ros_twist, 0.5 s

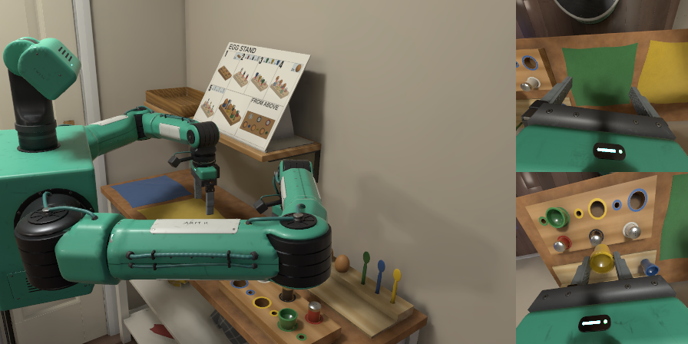R 594 -111 155, 1 0 -100, -22 98 0, 43. L 459 199 178, 0 0 -100, 0 100 0, 110. Base. Camera 116 -977 741, 38 86 -35, 92 -39 3

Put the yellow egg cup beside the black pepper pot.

right_twist: {linear: {x: -0.141, y: -0.027, z: -0.025}, angular: {x: 0.00, y: -0.02, z: 0.00}}
right_gripper: {position: 0.036}
left_twist: {linear: {x: 0.000, y: 0.000, z: 0.000}, angular: {x: 0.00, y: 0.00, z: 0.00}}
left_gripper: {position: 0.110}
cmd_vel: {linear: {x: 0.000, y: 0.000}, angular: {z: 0.000}}
